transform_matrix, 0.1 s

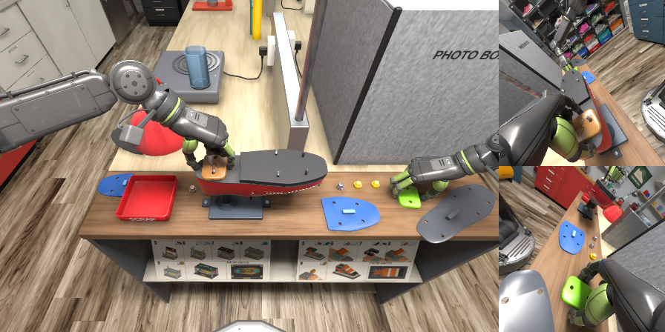R 464 -433 835, 1 3 -100, 22 97 3, 56, tips 15 10 124, 24 81 125, 6 81 125, -10 40 66, -21 39 59. L 444 78 983, -1 -3 -100, -1 100 -3, 38, tips 15 -9 124, 16 -82 125, 6 -43 66, -9 -40 58, -21 -39 53. Base. Head 0 50. Camera 100 -1 1392, 64 0 -77, 0 -100 0
right matrix: -0.975 0.223 0.008 0.464 0.223 0.974 0.028 -0.433 -0.001 0.029 -1.000 0.835; gripper: 0.056; thumb: 0.015 0.010 0.124; index: 0.024 0.081 0.125; middle: 0.006 0.081 0.125; ring: -0.010 0.040 0.066; little: -0.021 0.039 0.059
left matrix: -1.000 -0.011 -0.012 0.444 -0.011 0.999 -0.034 0.078 0.013 -0.034 -0.999 0.983; gripper: 0.038; thumb: 0.015 -0.009 0.124; index: 0.016 -0.082 0.125; middle: 0.006 -0.043 0.066; ring: -0.009 -0.040 0.058; little: -0.021 -0.039 0.053
base: 0.000 0.000 0.000
head: -0.001 0.872

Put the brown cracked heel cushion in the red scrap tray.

right matrix: -0.974 0.228 0.007 0.463 0.228 0.973 0.037 -0.433 0.002 0.037 -0.999 0.835; gripper: 0.037; thumb: 0.015 0.015 0.124; index: 0.024 0.076 0.125; middle: 0.006 0.076 0.125
left matrix: -1.000 -0.012 -0.013 0.444 -0.011 0.999 -0.042 0.077 0.013 -0.042 -0.999 0.983; gripper: 0.023; thumb: 0.016 -0.020 0.124; index: 0.016 -0.076 0.125; middle: 0.006 -0.043 0.064; ring: -0.010 -0.041 0.057; little: -0.021 -0.040 0.052
